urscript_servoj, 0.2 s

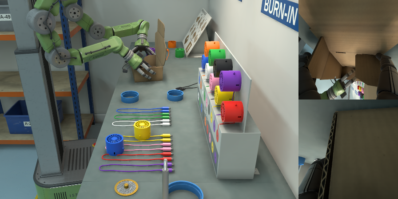R joints -25 -37 41 93 137 66 108, 494 -103 40, 73 -5 -68, 8 100 0, 22, tips 18 -17 145, 18 20 145, -18 13 144, -18 -17 145. L joints 13 7 27 62 162 147 -68, 477 137 33, -16 -66 -73, 99 -13 -10, 126, tips 17 76 144, 18 -94 135, -18 -80 141, -18 102 129. Torso joints 705. Base. Camera 217 -1596 608, 16 89 -43, 98 -18 -2
servoj([-0.4356, -0.6409, 0.7102, 1.6188, 2.3839, 1.1509, 1.8829]) # right
rq_move(211) # right
set_thumb([0.018, -0.017, 0.145]) # right
set_index([0.018, 0.020, 0.145]) # right
set_middle([-0.018, 0.013, 0.144]) # right
set_ring([-0.018, -0.017, 0.145]) # right
servoj([0.2349, 0.1155, 0.4729, 1.0764, 2.8217, 2.5643, -1.1867]) # left
rq_move(0) # left
set_thumb([0.017, 0.076, 0.144]) # left
set_index([0.018, -0.094, 0.135]) # left
set_middle([-0.018, -0.080, 0.141]) # left
set_ring([-0.018, 0.102, 0.129]) # left
set_torso([0.705])
set_base([0.000, 0.000, 0.0000])

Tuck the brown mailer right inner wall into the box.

servoj([-0.4203, -0.6398, 0.7064, 1.6145, 2.3971, 1.1411, 1.8705]) # right
rq_move(242) # right
set_thumb([0.018, -0.008, 0.141]) # right
set_index([0.018, 0.001, 0.137]) # right
set_middle([-0.018, -0.001, 0.138]) # right
set_ring([-0.018, -0.001, 0.138]) # right
servoj([0.2261, 0.1267, 0.4652, 1.0566, 2.8090, 2.5655, -1.1888]) # left
set_thumb([0.019, 0.076, 0.145]) # left
set_index([0.018, -0.092, 0.136]) # left
set_middle([-0.018, -0.080, 0.142]) # left
set_ring([-0.018, 0.095, 0.134]) # left
